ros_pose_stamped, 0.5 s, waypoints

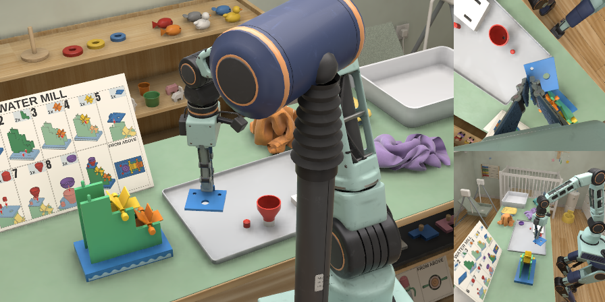R 441 165 161, 1 0 -100, -92 39 -1, 5. Base. Camera -823 464 1070, 81 -22 -54, -29 -96 -3
pose: {position: {x: 0.4407, y: 0.1652, z: 0.1605}, orientation: {x: -0.550, y: 0.835, z: -0.004, w: 0.005}}
gripper: {position: 0.0046}
base: {forward: 0.0000, left: 0.0000, turn_left: 0.000}

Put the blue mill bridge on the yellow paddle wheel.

pose: {position: {x: 0.4423, y: 0.2388, z: 0.1938}, orientation: {x: -0.768, y: 0.640, z: -0.005, w: 0.003}}
gripper: {position: 0.0002}
